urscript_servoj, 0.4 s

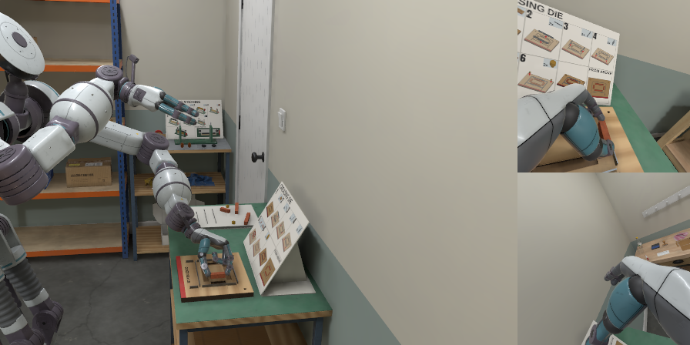R joints 104 54 -61 129 -147 102 -36, 702 -212 1435, 83 35 -43, 39 -92 2, 119, tips 21 -14 152, 30 130 154, 6 130 155. L joints 85 22 -99 86 10 -37 138, 798 -168 880, 17 -72 -67, -97 -23 0, 28, tips 21 -25 153, 22 -91 155, 9 -55 79. Torso joints 523. Base. Camera 956 -1736 1729, -2 95 -30, 100 3 3
servoj([1.8121, 0.9362, -1.0590, 2.2579, -2.5663, 1.7800, -0.6337]) # right
rq_move(0) # right
set_thumb([0.021, -0.014, 0.152]) # right
set_index([0.030, 0.130, 0.154]) # right
set_middle([0.006, 0.130, 0.155]) # right
servoj([1.4836, 0.3792, -1.7329, 1.5010, 0.1810, -0.6468, 2.4064]) # left
rq_move(195) # left
set_thumb([0.021, -0.025, 0.153]) # left
set_index([0.022, -0.091, 0.155]) # left
set_middle([0.009, -0.055, 0.079]) # left
set_torso([0.523])
set_base([0.000, 0.000, 0.0000])

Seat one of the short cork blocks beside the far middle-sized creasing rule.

servoj([1.4786, 0.3799, -1.7313, 1.4963, 0.1766, -0.6438, 2.4065]) # left
rq_move(228) # left
set_thumb([0.022, -0.032, 0.152]) # left
set_index([0.023, -0.083, 0.154]) # left
set_base([0.000, 0.000, -0.0002])
